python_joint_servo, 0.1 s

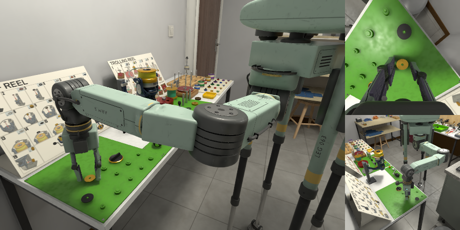R joints -27 96 87 88 84 93 40, 765 -168 31, 0 0 -100, 98 -19 0, 39. Torso joints 599. Base. Camera 791 367 431, -46 -79 -41, -87 50 1
arm.servo_j([-0.471, 1.679, 1.522, 1.534, 1.463, 1.619, 0.699])
arm.gripper.move(0.039)
torso.move(0.599)
base.move(0.000, 0.000, 0.000)

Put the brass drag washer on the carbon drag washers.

arm.servo_j([-0.472, 1.672, 1.529, 1.540, 1.470, 1.610, 0.695])
